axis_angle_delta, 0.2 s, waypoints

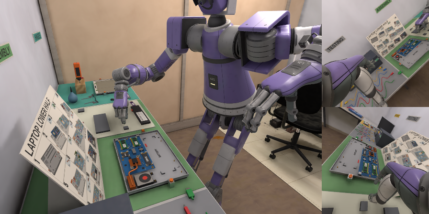R 394 -228 75, -3 3 -100, 62 78 0, 19, tips 15 22 124, 15 69 125, 7 43 74, -10 40 66. L 324 381 317, 0 0 -100, -90 44 0, 96, tips 15 12 123, 21 -106 124, 4 -106 125, -13 -107 122. Base. Camera 750 538 528, -54 -72 -43, -80 60 -1

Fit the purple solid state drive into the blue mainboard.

right position: -3.2 -4.5 0.2; rotation: 0.00 0.00 -1.00 9.5; gripper: 1.3; thumb: 0.0 0.6 -0.1; index: 0.0 -0.6 -0.1; middle: 0.0 0.0 -0.1; ring: 0.0 0.0 -0.2
left position: 0.0 0.0 0.0; rotation: 0.95 0.27 0.13 0.1
